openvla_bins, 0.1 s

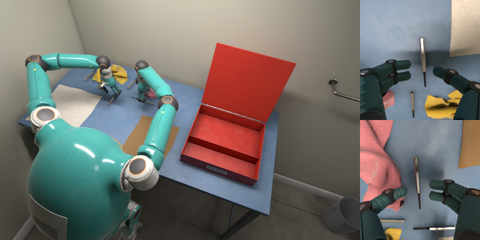R -210 -134 1345, -6 59 80, -35 74 -57, 38, tips 0 -31 131, 12 24 131, -12 23 131. L -407 -153 1329, -6 60 79, -89 -39 23, 38, tips 0 31 131, 12 -23 131, -12 -24 131. Base. Camera 1053, 7 -60 -79

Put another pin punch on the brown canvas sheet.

127 127 129 128 128 128 57 128 130 127 128 127 128 128 128 128 127 128 129 128 127 127 59 128 127 127 128 129 128 128 129 128 128 128 128
